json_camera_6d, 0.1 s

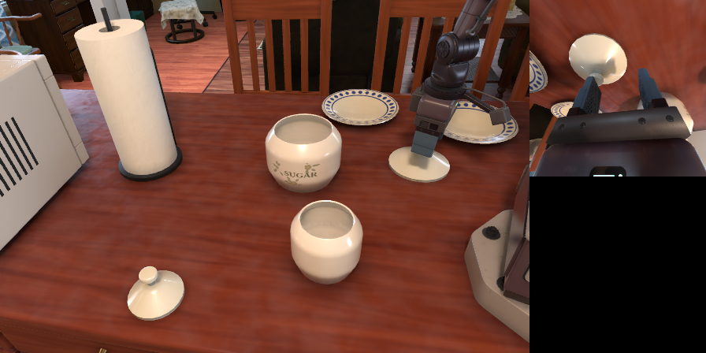R 316 -71 738, 1 76 64, -56 54 -63, 60. Camera 514, -7 -79 -61
{"arm": {"position": [0.316, -0.071, 0.738], "rotation": [0.829, 0.351, -0.435, -0.559, 0.540, -0.629], "gripper": 0.060}}

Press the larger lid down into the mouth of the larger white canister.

{"arm": {"position": [0.325, -0.086, 0.768], "rotation": [0.829, 0.352, -0.435, -0.559, 0.542, -0.628], "gripper": 0.060}}
